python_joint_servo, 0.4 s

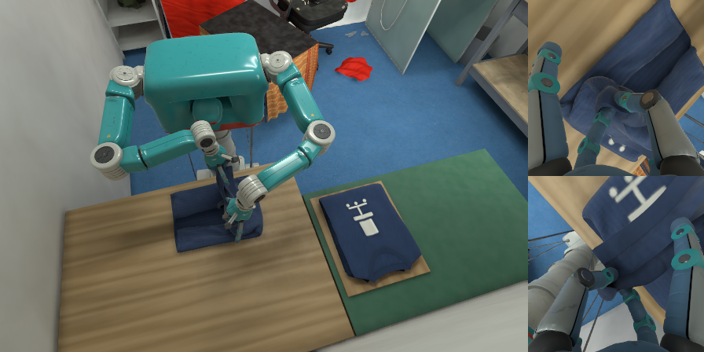R joints 84 26 -70 116 -95 85 5, 305 14 168, -2 16 -99, 20 -97 -16, 0, tips 0 -6 122, 76 0 122, 0 8 121, -75 0 122. L joints 77 33 -65 81 -90 73 -23, 519 33 149, 3 -37 -93, 12 -92 37, 0, tips 0 7 121, 75 0 122, 0 -6 122, -84 0 118. Torso joints 432. Base. Camera 922 85 1132, -50 8 -86, 15 99 0
right.servo_j([1.469, 0.456, -1.223, 2.030, -1.653, 1.476, 0.079])
right.gripper.move(0.000)
right.move_thumb(0.000, -0.006, 0.122)
right.move_index(0.076, 0.000, 0.122)
right.move_middle(0.000, 0.008, 0.121)
right.move_ring(-0.075, 0.000, 0.122)
left.servo_j([1.348, 0.579, -1.140, 1.418, -1.572, 1.266, -0.393])
left.gripper.move(0.000)
left.move_thumb(0.000, 0.007, 0.121)
left.move_index(0.075, 0.000, 0.122)
left.move_middle(0.000, -0.006, 0.122)
left.move_ring(-0.084, 0.000, 0.118)
torso.move(0.432)
base.move(0.000, 0.000, 0.000)

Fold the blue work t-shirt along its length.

right.servo_j([1.488, 0.396, -1.227, 1.973, -1.643, 1.474, 0.008])
right.move_thumb(0.000, 0.024, 0.095)
right.move_middle(0.000, -0.028, 0.084)
left.servo_j([1.302, 0.690, -1.124, 1.545, -1.593, 1.257, -0.307])
left.move_thumb(0.000, -0.020, 0.098)
left.move_middle(0.000, 0.031, 0.081)
left.move_ring(-0.085, 0.000, 0.118)
base.move(0.000, 0.004, -0.080)
